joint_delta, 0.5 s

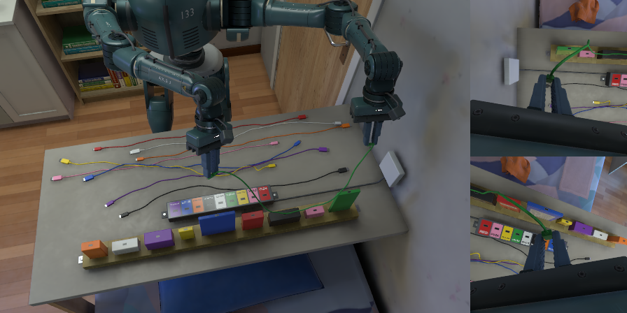R joints 107 -21 -95 36 84 -81 15, 599 137 258, 48 -2 -88, 60 -73 34, 14. L joints 121 68 -106 68 90 -88 -2, 521 554 279, 32 10 -94, 1 -99 -11, 10. Torso joints 410. Base. Camera 1057 194 1052, -53 1 -85, 1 100 0

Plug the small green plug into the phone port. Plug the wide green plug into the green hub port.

R444536420694397634892486 L442512514577462684638490 B500500500
